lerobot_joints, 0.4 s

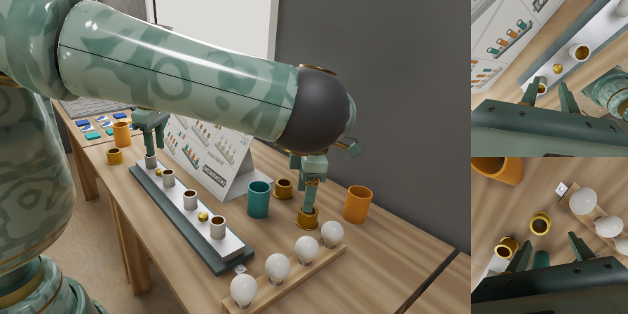R joints 71 56 -84 79 -126 88 54, 495 -397 895, -1 0 -100, -82 -57 1, 72. L joints 86 15 -107 96 103 -85 -143, 413 27 913, 1 0 -100, -95 -31 -1, 38. Torso joints 389. Base. Camera -55 -611 1298, 70 53 -48, 61 -79 2
{"right_j1.pos": 70.7, "right_j2.pos": 55.6, "right_j3.pos": -84.4, "right_j4.pos": 78.8, "right_j5.pos": -126.3, "right_j6.pos": 87.7, "right_j7.pos": 53.7, "right_grip.pos": 65, "left_j1.pos": 86.0, "left_j2.pos": 15.1, "left_j3.pos": -106.8, "left_j4.pos": 96.2, "left_j5.pos": 103.3, "left_j6.pos": -85.4, "left_j7.pos": -143.1, "left_grip.pos": 34, "t1.pos": 389.3, "forward.pos": 0.0, "left.pos": 0.0, "turn_left.pos": 0.0}

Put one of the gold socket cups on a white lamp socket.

{"right_j1.pos": 69.7, "right_j2.pos": 49.7, "right_j3.pos": -85.1, "right_j4.pos": 67.1, "right_j5.pos": -124.0, "right_j6.pos": 83.5, "right_j7.pos": 39.7, "right_grip.pos": 65, "left_j1.pos": 90.1, "left_j2.pos": 18.5, "left_j3.pos": -105.1, "left_j4.pos": 98.9, "left_j5.pos": 108.5, "left_j6.pos": -88.3, "left_j7.pos": -144.1, "left_grip.pos": 34, "t1.pos": 389.3, "forward.pos": 0.0, "left.pos": 0.0, "turn_left.pos": 0.0}
